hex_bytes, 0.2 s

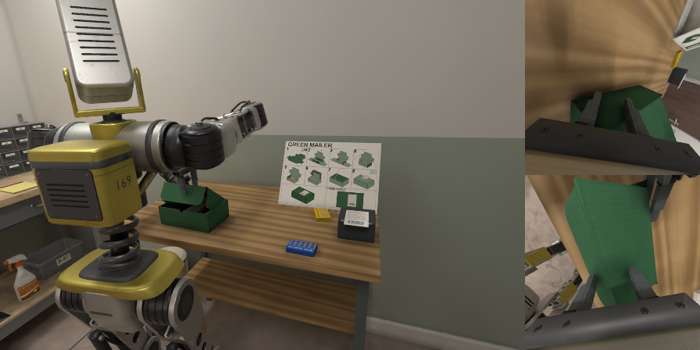R -299 363 1020, 3 100 6, 43 -7 90, 56. L -335 468 1166, 64 70 -30, 64 -71 -30, 40. Base. Camera 519, -1 30 95, 100 5 0

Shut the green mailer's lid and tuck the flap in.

7FB82588C7197FB7FD7EC800800800800800800A2C800800800
